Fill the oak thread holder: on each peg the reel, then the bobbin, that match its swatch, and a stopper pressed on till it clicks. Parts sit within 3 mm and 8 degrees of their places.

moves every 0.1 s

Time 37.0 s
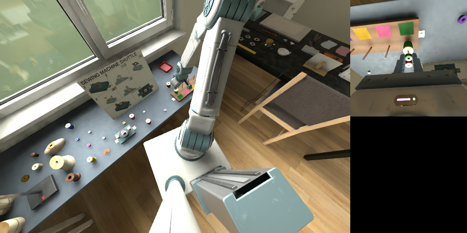C565 R497671388481596520427500432019e527536341

R500505500
R500506500
R500506500
R500505500
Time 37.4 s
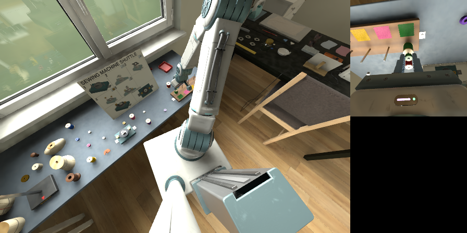C565 R497674388481596520427500432019e527538343

R500505500
R500505500
R500505500
R500504500
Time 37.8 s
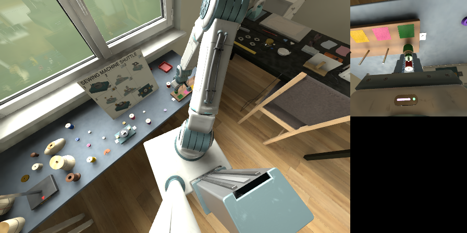C565 R497676388481596520427500432019e526539345

hold
hold
R500500500
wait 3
R500500500500500500519
hold
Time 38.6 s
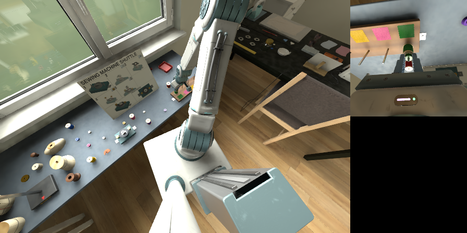C565 R497676388481596520427500432024e526539345

hold
hold
R499496499
R496483497
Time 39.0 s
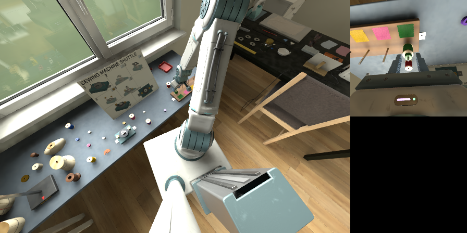C565 R497674387481596520427500432038e526539344

R488475491499500500500
R473479480498500499500
R460488472498500498500
R455497468498500498500
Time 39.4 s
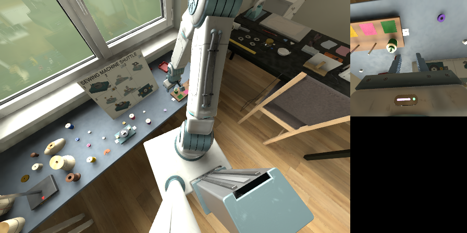C565 R484667378483597518427500432038e517531336

R455502467498500498500
R456505467497500498500
R455505466497500498500
R455505466498500498500
